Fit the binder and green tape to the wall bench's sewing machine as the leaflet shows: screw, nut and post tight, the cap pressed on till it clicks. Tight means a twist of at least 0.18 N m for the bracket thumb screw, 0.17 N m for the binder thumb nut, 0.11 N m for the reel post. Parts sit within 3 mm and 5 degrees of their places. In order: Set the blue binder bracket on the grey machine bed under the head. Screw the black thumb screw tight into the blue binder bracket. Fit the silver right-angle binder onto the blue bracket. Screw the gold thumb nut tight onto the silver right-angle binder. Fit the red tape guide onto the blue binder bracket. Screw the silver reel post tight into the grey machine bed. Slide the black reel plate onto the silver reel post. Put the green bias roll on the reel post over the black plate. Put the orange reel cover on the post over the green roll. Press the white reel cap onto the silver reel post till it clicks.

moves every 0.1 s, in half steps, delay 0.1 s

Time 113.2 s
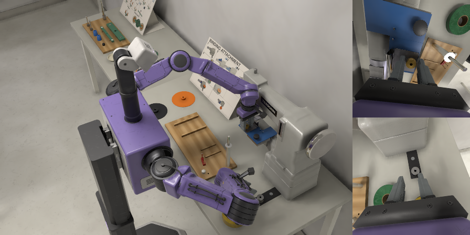C544 R556880517557577530546500411035e532788433 L557857589500600500415500448032e482767606

L500500500500598500500
L500500500500636500500
L500500500500648500500e499508506
L498500499500652500500
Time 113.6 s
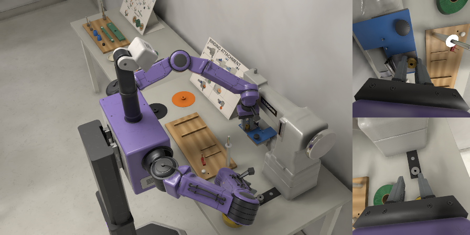C544 R556880517557577530546500411035e532788433 L557857589500600500400500498023e482768607

L498500499500654500500
L498500499500654500500
L498500499500646500500
L497500501500604500500
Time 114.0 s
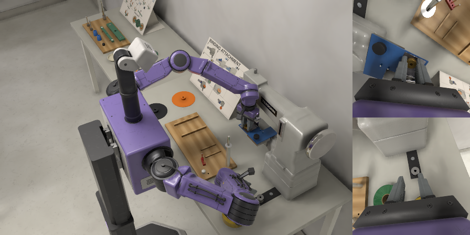C544 R556881517557577530546500411035e532788433 L557857589500600500435500576023e482770609

L497500501500556500500
L497500501500520500500
hold
hold
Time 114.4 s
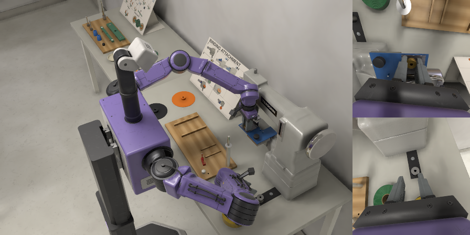C544 R556881517557577530546500411035e532788433 L557857589500600500466500594023e482771610

hold
L497500501500450500510e502490492
L497500501500402500509
L500500500500362500500
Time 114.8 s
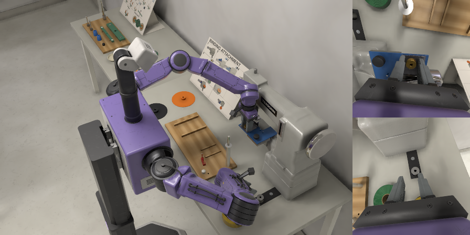C544 R556880517557577530546500411035e532788433 L557857589500600500454500589032e482771610

L500500500500352500500
L500500500500348500500
L500500500500348500500
L500498500500348500500e502488486
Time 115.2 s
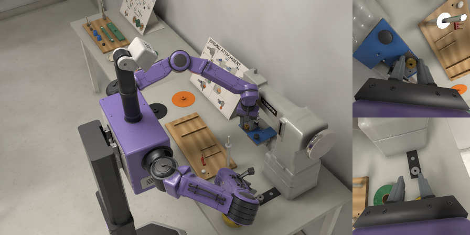C544 R556881517557577530546500411035e532788433 L557857589500600500403500525032e482769608

L500498500500356500500
L500498500500396500500
L500500500500442500500
hold
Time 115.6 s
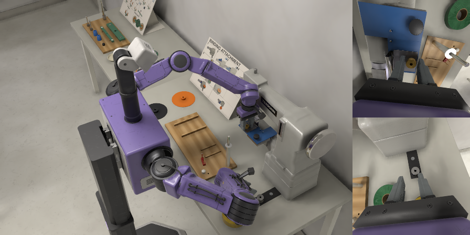C544 R556880517557577530546500411035e532788433 L557857589500600500412500453032e482768606

hold
hold
hold
L500500500500550500468
L500500500500598500500
